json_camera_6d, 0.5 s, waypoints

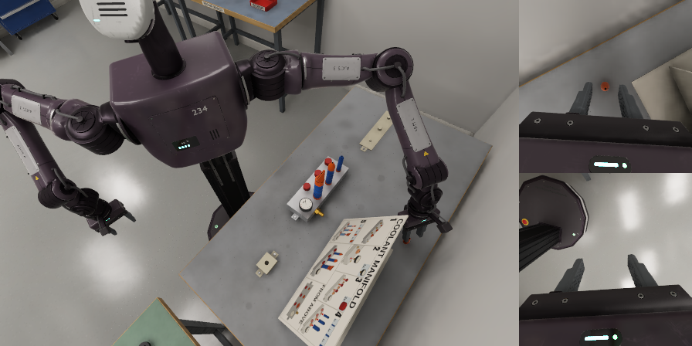R -506 194 985, 12 51 85, -78 58 -24, 68. L 510 207 883, 21 74 64, -95 31 -5, 40. Base. Camera 1848, -12 -51 -85
{"right": {"position": [-0.506, 0.194, 0.985], "rotation": [0.614, 0.634, -0.470, -0.780, 0.578, -0.239], "gripper": 0.068}, "left": {"position": [0.510, 0.207, 0.883], "rotation": [0.233, 0.593, -0.771, -0.950, 0.308, -0.050], "gripper": 0.040}, "base": [0.000, 0.000, 0.000]}

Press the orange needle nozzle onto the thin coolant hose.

{"right": {"position": [-0.506, 0.195, 0.984], "rotation": [0.614, 0.633, -0.471, -0.780, 0.579, -0.240], "gripper": 0.068}, "left": {"position": [0.516, 0.234, 0.927], "rotation": [0.232, 0.592, -0.772, -0.950, 0.308, -0.049], "gripper": 0.040}, "base": [0.000, 0.000, 0.000]}
